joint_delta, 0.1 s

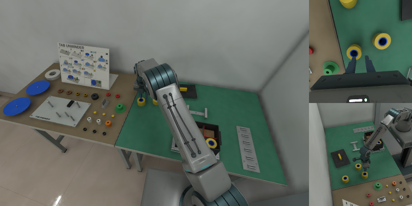R joints -37 60 -11 66 12 56 28, 619 340 880, 0 0 -100, -6 -100 0, 27. Torso joints 563. Base. Camera 0 163 1570, 64 11 -76, 17 -99 0

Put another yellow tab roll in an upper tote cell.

R500519502481501497503500
